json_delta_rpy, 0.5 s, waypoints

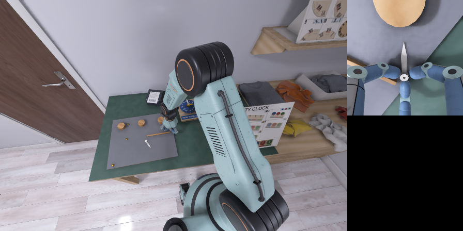R 414 174 12, 0 0 -100, 8 -100 0, 18, tips 0 -17 133, 14 9 133, -15 9 133. Base. Head -7 56. Camera 40 201 733, 56 -7 -83, -13 -99 0

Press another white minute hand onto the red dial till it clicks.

{"arm": {"position": {"x": -0.4, "y": 0.1, "z": 0.2}, "grip": 0.04, "thumb": {"thumb_x": 0.0, "thumb_y": 6.0, "thumb_z": -0.4}, "index": {"index_x": -4.0, "index_y": -3.0, "index_z": 0.0}, "middle": {"middle_x": 5.3, "middle_y": -3.3, "middle_z": 0.1}}, "base": {"forward": 0.1, "left": 0.0, "turn_left": 0.0}}
